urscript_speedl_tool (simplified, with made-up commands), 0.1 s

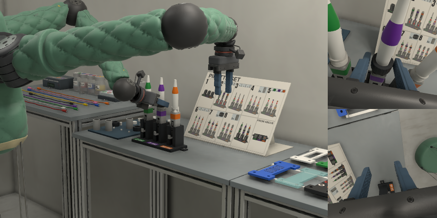R 204 318 1835, 0 100 0, -71 0 -70, 46. L -11 422 2129, 66 38 65, 70 0 -71, 44. Camera 591, 0 20 98, 100 0 0

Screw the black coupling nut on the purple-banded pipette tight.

right: speedl(in_tool([0.002, 0.002, 0.000, 0.00, 0.00, 0.00]), a=5)
right: rq_move(149)
left: speedl(in_tool([-0.001, 0.007, -0.005, 1.48, 0.04, -0.61]), a=5)
left: rq_move(152)
